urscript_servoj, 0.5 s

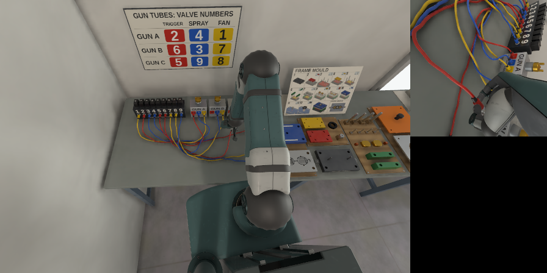R joints 9 59 112 -19 -73, 546 -102 79, 14 -60 -78, 60 68 -42, 2, tips 17 34 106, 18 58 108, 6 45 62. Torso joints 832. Base. Head -10 59. Camera 7 161 948, 51 -9 -86, -17 -98 0
servoj([0.1498, 1.0248, 1.9517, -0.3387, -1.2762])
rq_move(249)
set_thumb([0.017, 0.034, 0.106])
set_index([0.018, 0.058, 0.108])
set_middle([0.006, 0.045, 0.062])
set_torso([0.832])
set_base([0.000, 0.000, 0.0000])
set_head([-0.1739, 1.0304])

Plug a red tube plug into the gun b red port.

servoj([-0.0156, 1.0814, 1.6955, 0.0031, -1.5906])
rq_move(255)
set_thumb([0.019, 0.046, 0.099])
set_index([0.021, 0.044, 0.100])
set_middle([0.007, 0.045, 0.062])
set_base([0.000, 0.000, -0.0001])
